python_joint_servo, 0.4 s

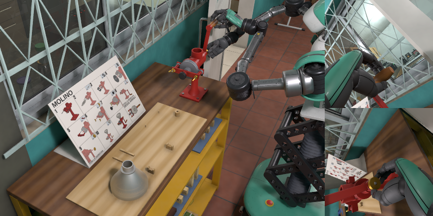R joints 110 41 -116 99 141 -4 75, 579 39 185, 1 100 -1, 80 -2 -60, 21, tips 16 28 124, 22 67 125, 6 61 124, -10 43 56, -22 41 51. L joints 79 22 -66 118 -16 -94 61, 561 9 339, 85 14 -51, -52 3 -85, 22, tips 16 -27 124, 24 -64 125, 7 -64 125, -10 -43 56, -22 -42 51. Torso joints 238. Base. Camera 17 1468 1024, 39 -68 -62, -87 -50 0
right.servo_j([1.916, 0.715, -2.025, 1.732, 2.465, -0.075, 1.309])
right.gripper.move(0.021)
right.move_thumb(0.016, 0.028, 0.124)
right.move_index(0.022, 0.067, 0.125)
right.move_middle(0.006, 0.061, 0.124)
right.move_ring(-0.010, 0.043, 0.056)
right.move_little(-0.022, 0.041, 0.051)
left.servo_j([1.379, 0.377, -1.148, 2.064, -0.281, -1.639, 1.063])
left.gripper.move(0.022)
left.move_thumb(0.016, -0.027, 0.124)
left.move_index(0.024, -0.064, 0.125)
left.move_middle(0.007, -0.064, 0.125)
left.move_ring(-0.010, -0.043, 0.056)
left.move_little(-0.022, -0.042, 0.051)
torso.move(0.238)
base.move(0.000, 0.000, 0.000)

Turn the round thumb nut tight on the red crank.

right.servo_j([1.917, 0.714, -2.022, 1.724, 2.468, -0.082, 1.313])
right.gripper.move(0.022)
right.move_thumb(0.016, 0.027, 0.124)
right.move_index(0.022, 0.069, 0.125)
right.move_middle(0.006, 0.063, 0.124)
right.move_ring(-0.010, 0.043, 0.055)
right.move_little(-0.021, 0.041, 0.052)
left.servo_j([1.379, 0.378, -1.147, 2.066, -0.277, -1.639, 1.060])
left.gripper.move(0.007)
left.move_thumb(0.017, -0.056, 0.113)
left.move_index(0.021, -0.048, 0.120)
left.move_middle(0.006, -0.051, 0.119)
left.move_ring(-0.011, -0.042, 0.056)
left.move_little(-0.021, -0.041, 0.052)
base.move(0.000, 0.000, -0.001)
